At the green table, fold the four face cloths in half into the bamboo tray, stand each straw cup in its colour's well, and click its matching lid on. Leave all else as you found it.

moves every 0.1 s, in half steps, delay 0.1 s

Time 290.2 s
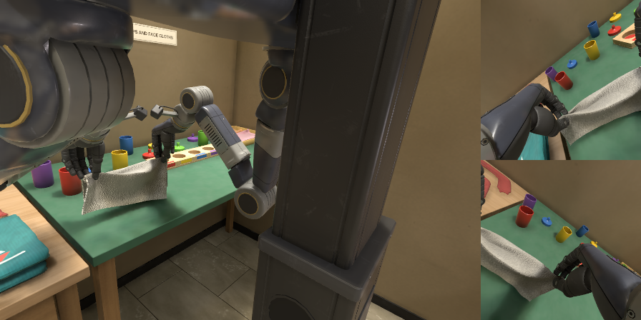C519 R445564446489599504424489564004t515535625i522554626m504555626r488547622l472549610e517574406 L413563407494599510576512436004t515464625i521446626m504445626r487451622l472449610e402546320

R497472503503500503500 L495472504503500503500
R498476501 L495476504
R500480500501500502500 L497480503501500502500
R500488500 L500488500
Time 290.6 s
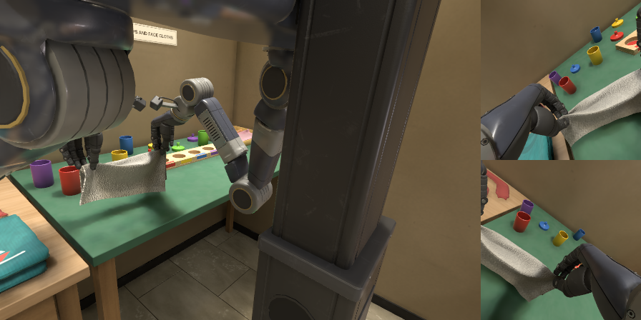C519 R444558446487599505425487564004t515535625i522554626m504555626r488547622l472549610e514573409 L411558408492599512576514436003t515464625i521446626m504445626r487452622l472450610e401544322

hold
R502498499
hold
hold
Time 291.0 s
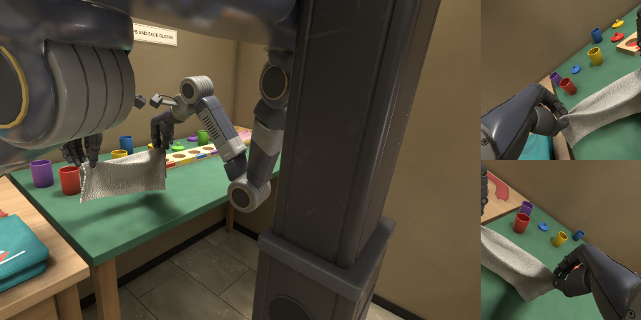C519 R444558446487599505425487564004t515535625i522554626m504555626r488547622l472549610e514572410 L411558408492599512576514436003t515464625i521446626m504445626r487452622l472450610e401543322

hold
hold
hold
hold
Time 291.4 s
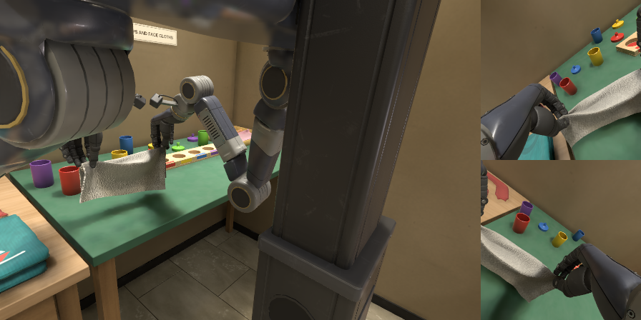C519 R444558446487599505425487564004t515535625i522554626m504555626r488547622l472549610e514572410 L411558408492599512576514436003t515464625i521446626m504445626r487452622l472450610e401543322

hold
hold
hold
hold
